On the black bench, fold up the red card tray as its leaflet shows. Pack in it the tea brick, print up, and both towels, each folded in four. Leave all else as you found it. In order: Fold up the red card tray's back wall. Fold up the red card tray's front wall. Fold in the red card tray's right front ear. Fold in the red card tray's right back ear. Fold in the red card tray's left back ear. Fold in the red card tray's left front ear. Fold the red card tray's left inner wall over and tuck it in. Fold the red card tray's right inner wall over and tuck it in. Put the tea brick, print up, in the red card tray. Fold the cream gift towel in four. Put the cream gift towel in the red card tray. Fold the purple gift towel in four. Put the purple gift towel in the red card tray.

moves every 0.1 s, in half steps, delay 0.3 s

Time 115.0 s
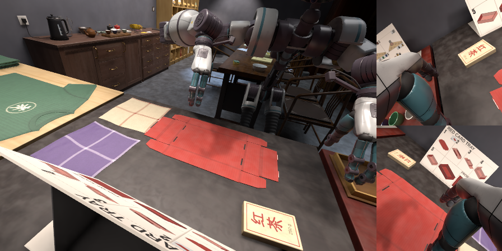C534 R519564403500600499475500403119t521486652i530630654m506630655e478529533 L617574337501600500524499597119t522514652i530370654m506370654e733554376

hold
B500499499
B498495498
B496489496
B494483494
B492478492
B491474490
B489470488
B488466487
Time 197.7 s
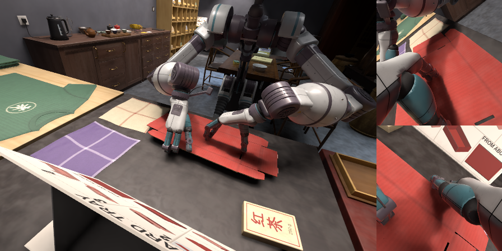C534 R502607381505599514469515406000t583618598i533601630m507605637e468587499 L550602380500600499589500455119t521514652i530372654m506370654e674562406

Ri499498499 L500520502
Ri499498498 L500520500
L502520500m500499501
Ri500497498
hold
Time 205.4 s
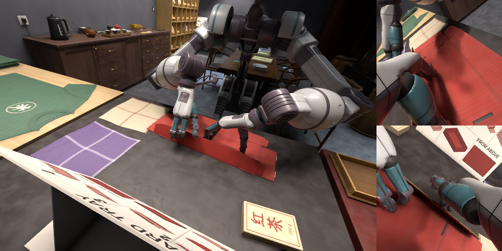C534 R507600394504599513467513406000t583618598i533599629m507605637e465588506 L549606380497600499589502454119t521513651i530372654m506369655e674564407

hold
Ri499498500
Ri499499500 Lt503496500m498508502
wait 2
Ri500499500 L500534500t504496501
Lt503496501
hold
Ri501499501
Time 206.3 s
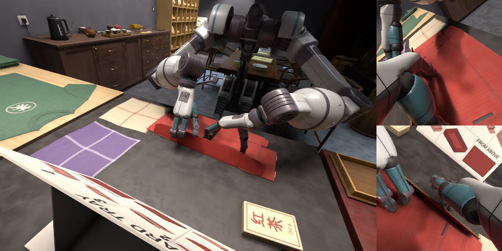C534 R507600394504599512468513406000t583618598i533600629m507605637e465588506 L549606380497600499589502454119t522513651i530372654m506369654e674564407

hold
hold
hold
hold
Ri500499500
Lt504495501
Lm499507502
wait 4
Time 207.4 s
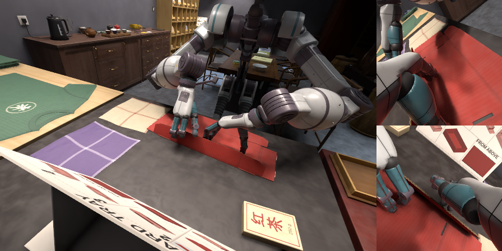C534 R507600394504599512467513406000t583618598i533601630m507605637e465588506 L549606380497600499589502454119t522514650i530372654m506370654e674564407

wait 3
R496510492 Lt504495501
R493508484
R487508473
R481508469
R480510465
R482508467500500500500
R487502473496500502500i499499500
R491494482492500504500 L502536500
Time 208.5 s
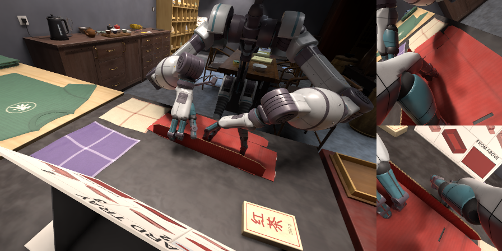C534 R505600389504599513468514406000t583618598i533600630m507605637e466586502 L549606380497600499589502454119t522513650i530372654m506370654e674564407

R495482488488500503500
R494474490488500503500
R494468492490500504500i501501500
R496466494492500504500
R498470496492500502500
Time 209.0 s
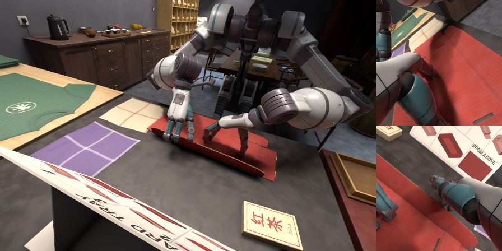C534 R502597384502600507467507406000t583618598i532600630m507605637e466585502 L549606380497600499589502454119t522513650i530372654m506370654e674564407

R498478496494500502500
R498490496 Lm499507503
R498498496
hold
hold
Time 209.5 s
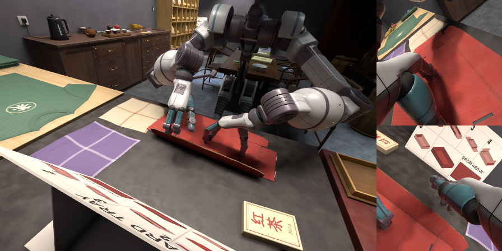C534 R502589383500600500467500405000t583618598i533600630m507605637e464584501 L549606380497600499589502454119t522513650i530372654m506370654e674564407

hold
hold
R496506494
hold
Lm499507502
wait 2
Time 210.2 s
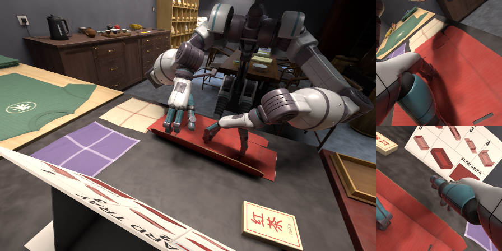C534 R502589383500600500467500405000t583618598i533600630m507605637e464584501 L549606380497600499589503454119t522513650i530372654m506370655e674564407

hold
hold
Lm499507501
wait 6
Lm500507503
hold
hold
hold
hold
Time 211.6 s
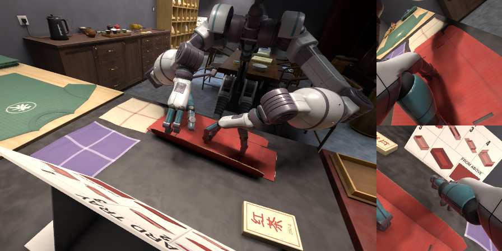C534 R502589383500600500467500405000t583618598i533600630m507605637e464584501 L549606380497600499589502454119t522513650i530372654m506369654e674564407

hold
hold
hold
Lm499507502
hold
hold
Lm499507503
hold
hold
Lm498507502
hold
hold
hold
hold
hold
hold
hold
hold
Lm499507502
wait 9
Lm499507501
hold
hold
hold
hold
Lm499508503
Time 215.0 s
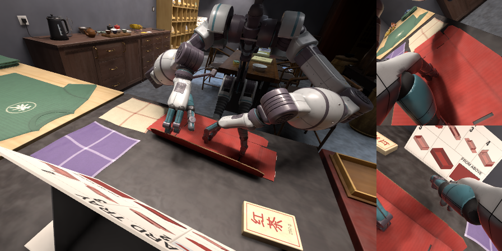C534 R502589383500600500467500405000t583618598i533600630m507605637e464584501 L549606380497600499589502454119t522513650i530372654m506369654e674564407

hold
hold
hold
Lm500508503
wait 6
Lm499508502
hold
hold
R496514494504500498500
R494526490506500498500e500498498
R492540490508500496500e502500498
R492546492510500496500
R496548498512500495500
